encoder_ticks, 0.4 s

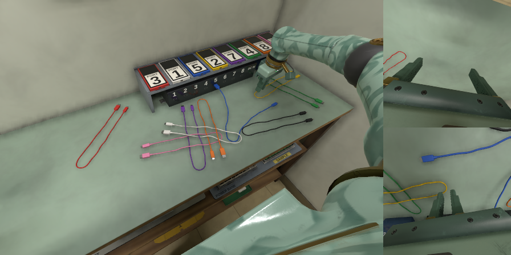R joints 82 61 -95 49 121 -78 -1, 522 -584 879, 12 2 -99, -15 99 0, 17. L joints 48 75 -42 125 103 -104 76, 425 361 986, 26 1 -97, 0 100 1, 110. Torso joints 339. Base. Head -29 52. Camera 132 -36 1368, 54 -30 -78, -48 -88 0
2983,2739,971,2602,3426,1166,2041,17,2595,2902,1574,3465,3220,864,2918,110,339,0,0,2048,1722,2635

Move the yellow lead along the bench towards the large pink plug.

2974,2713,949,2548,3464,1181,1923,29,2596,2902,1574,3465,3222,862,2919,110,338,0,0,2048,1723,2635
